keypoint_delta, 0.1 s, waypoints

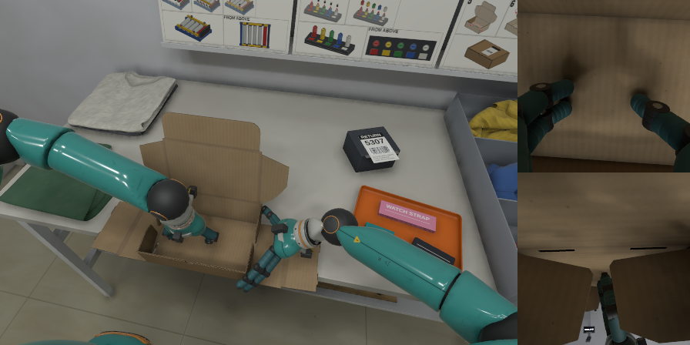R -26 651 331, -76 63 15, -18 2 -98, 126, tips 0 -98 128, 12 98 132, -12 100 130. L -162 656 356, 0 98 21, 98 4 -20, 54, tips 0 34 145, 12 -36 147, -12 -38 147. Base. Camera 1477, 0 76 65, 100 1 0

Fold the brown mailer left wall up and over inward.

R500484501501501500499500501t500502501i500497502m500495504 L500511500506501499491499501t500510501i500500500m500506500 B500501500
